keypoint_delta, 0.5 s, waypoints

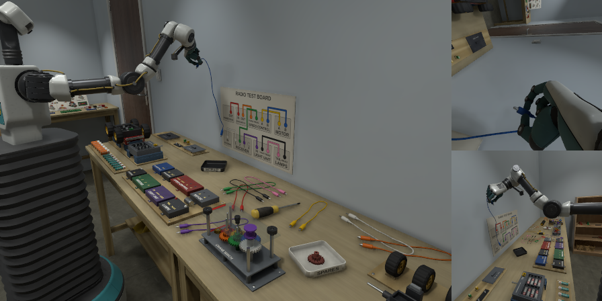R -132 51 1587, 59 66 47, -58 -7 81, 1, tips 19 35 106, 22 56 108, 6 46 62, -10 43 55, -22 42 50. Base. Camera 533, -1 31 95, 100 3 0

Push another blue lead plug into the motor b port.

R497499502498500503503500496t501511494i498489493m500500499r500501500l500500500 B506482455
